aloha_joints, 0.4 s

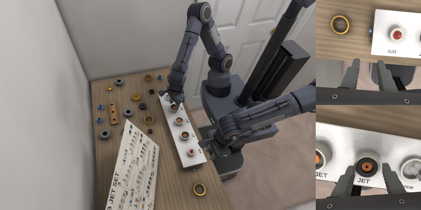R joints -20 33 9 113 -30 49 35, 382 -60 929, 0 0 -100, 26 -97 0, 46. L joints -30 -4 -36 123 -26 56 7, 332 297 1007, 9 0 -100, 0 -100 0, 29. Torso joints 515. Base. Camera 648 570 1812, -16 -59 -79, -97 25 0
[-0.524, -0.064, -0.633, 2.142, -0.461, 0.969, 0.124, 0.26, -0.343, 0.568, 0.149, 1.971, -0.527, 0.850, 0.617, 0.42, 0.515, 0.000, 0.000, 0.000]

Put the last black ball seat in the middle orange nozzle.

[-0.524, -0.063, -0.634, 2.142, -0.460, 0.969, 0.123, 0.26, -0.190, 0.488, 0.099, 1.946, -0.503, 0.878, 0.479, 0.49, 0.515, 0.000, 0.000, 0.000]
